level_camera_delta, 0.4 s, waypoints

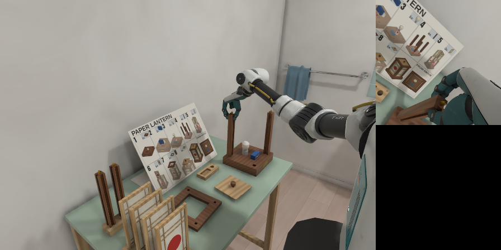R 180 461 1052, 2 100 5, -77 -1 64, 15, tips 16 32 124, 23 62 125, 8 62 125, -10 43 56, -22 42 51. Base. Camera 714, -2 43 90, 100 4 0

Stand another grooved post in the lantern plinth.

R499507506497500500485t502526489i498488496m498486493r500500500l500500500 B500500500
